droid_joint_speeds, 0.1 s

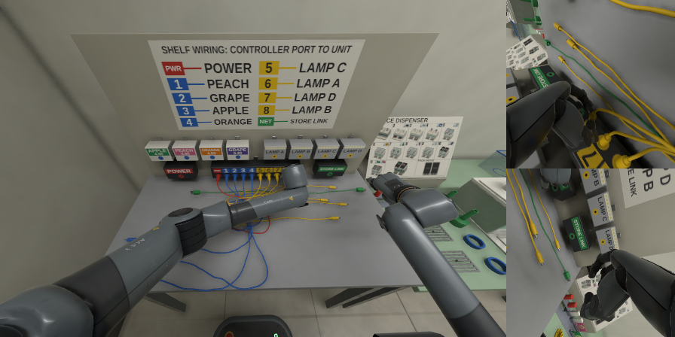R joints -21 42 7 129 9 -57 0, 481 -465 141, 26 -53 -81, 96 22 17, 16, tips 17 24 107, 26 68 109, 6 44 75, -13 41 67. L joints 56 -1 -68 62 13 -56 -26, 641 -166 53, 73 35 -59, -12 91 40, 1, tips 17 -32 108, 25 -55 109, 6 -45 63, -14 -43 56. Torso joints 698. Base. Camera 132 -2 616, 71 -2 -70, -3 -100 0

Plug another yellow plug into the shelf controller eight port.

[0.01, 0.00, -0.01, -0.01, 0.00, 0.00, 0.00, 0.84, 0.000, 0.000, 0.000, 0.000, 0.000, 0.000, 0.000, 0.000, 0.000, 0.000, 0.000, 0.000, 0.05, -0.04, 0.01, -0.12, 0.05, 0.06, -0.03, 1.00, 0.000, 0.000, 0.000, 0.000, 0.000, 0.000, 0.000, 0.000, 0.000, 0.000, 0.000, 0.000, -0.001, 0.000, 0.000, 0.00]
